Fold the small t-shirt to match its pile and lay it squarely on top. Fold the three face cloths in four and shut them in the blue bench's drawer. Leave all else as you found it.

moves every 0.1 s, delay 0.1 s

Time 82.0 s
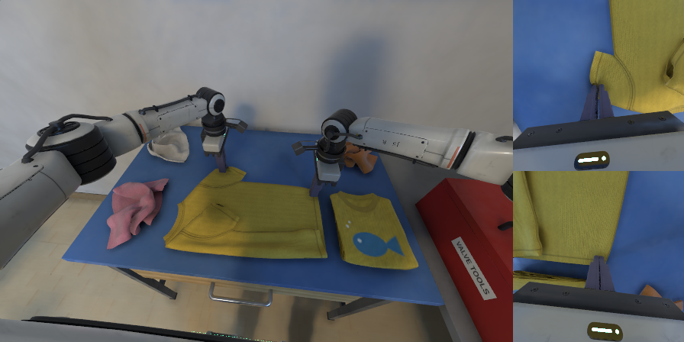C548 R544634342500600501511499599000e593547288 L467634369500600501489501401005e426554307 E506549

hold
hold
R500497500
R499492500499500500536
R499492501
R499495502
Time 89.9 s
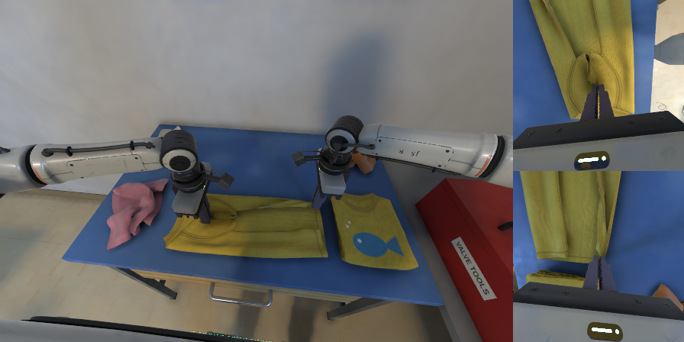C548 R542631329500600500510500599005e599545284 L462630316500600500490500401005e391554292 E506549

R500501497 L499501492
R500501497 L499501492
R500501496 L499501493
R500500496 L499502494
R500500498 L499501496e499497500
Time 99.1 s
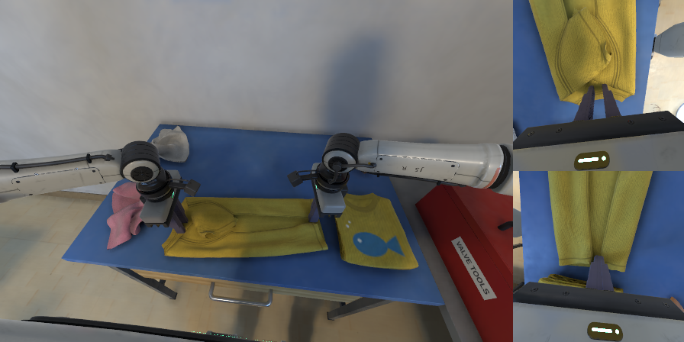C548 R539633320501600500500500600000e600545283 L444634314500600500501500400020e378551280 E506549

R499502520500493497500 L501502497500493500500
R500502521500493497500 L502502497500493501500
R499502521501493497500 L503502497500493501500
R498502521501493496500 L503502496500493500500
R498502522501493495500 L503502496499493500500
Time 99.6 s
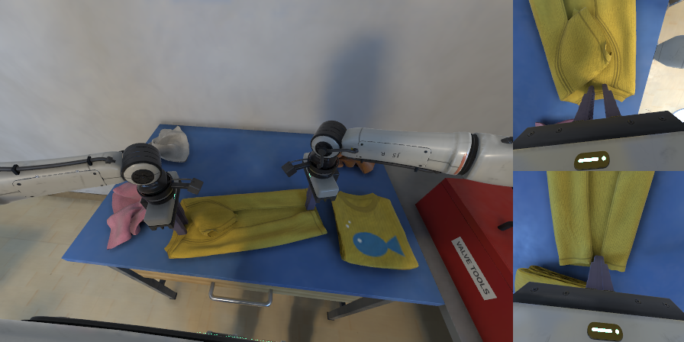C548 R538633330506600501487500599000e593545288 L445634312500600501513501401020e378552281 E506549

R498502522501492495500 L503502497499492500500
R498502522502492495500 L505502497500492500500
R498502523502492495500 L506502496500492500500
R497502523502492494500 L507502496500492500500
R497502523502492494500 L507502496500492500500
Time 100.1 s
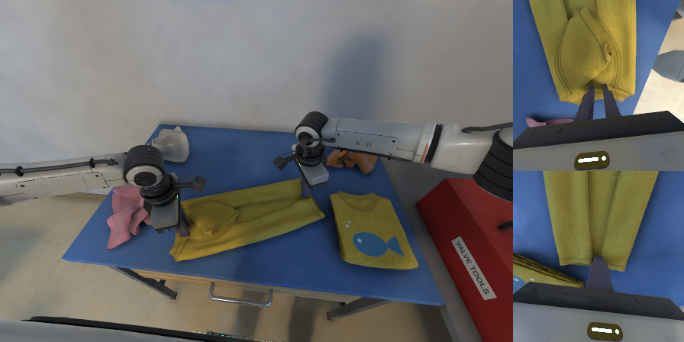C548 R537633342514599504474500596000e582545293 L447634311500600500527500404020e379553281 E506549

R498502523502492493500 L508502496500492500500
R498502522503492493500 L509502496500491500500
R498502522503491493500 L511502496500491500500e507501507
R498502522503491494500 L512502496500491500500
R498502522504491494500 L512502496500491500500
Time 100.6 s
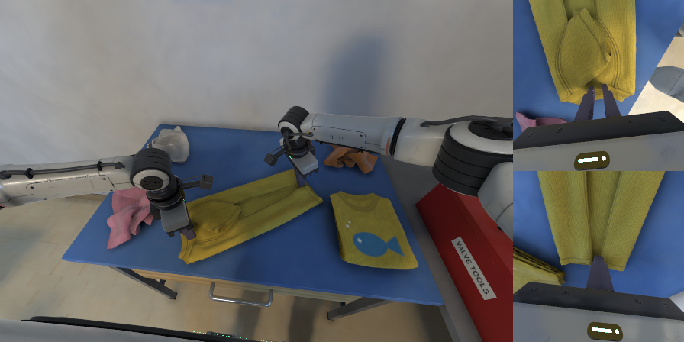C548 R536633354525596511459500591000e569545296 L451634309500600500541500409020e382554283 E506549

R498502521504491493500 L513502495499491500500
R498502520504491493500 L514502495499492500500
R498502520505491494500 L515502495500492500500
R498502520505491494500 L516502495500491500500
R498502519504491494500 L517502495500491500500
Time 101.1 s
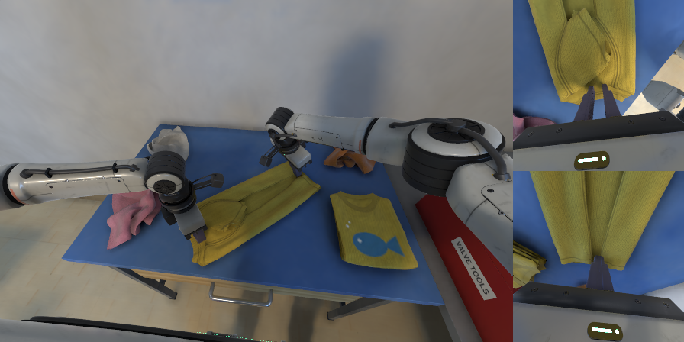C548 R534632365534591523444500583000e558547297 L459634307500600500556500417020e388557288 E506549

R497502518504491494500 L517502495500491501500
R497502517505491495500 L518502495500491501500
R496502517505491495500 L518502495500491500500
R497502516504491495500 L518502495500491500500
R496502515504491496500 L518503495499491500500
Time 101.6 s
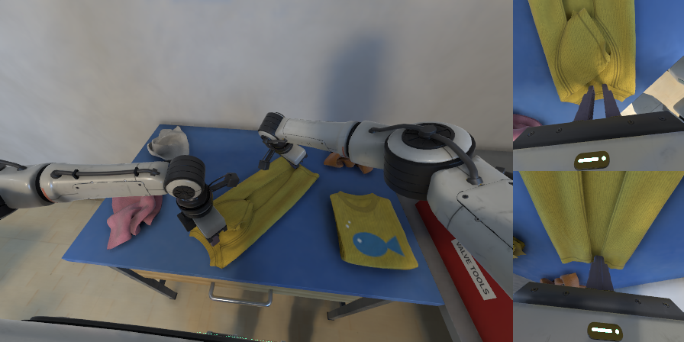C548 R533632374538586535432500574000e552548296 L468634304500600501568501427020e394560292 E506549

R497502514504491497500 L519502495499491500500
R496502513504491497500 L519502494500491500500
R494502512504491497500 L518502495500491500500
R492503511503491498500 L516502495500491500500
R490503510503491498500 L515503495500492500500
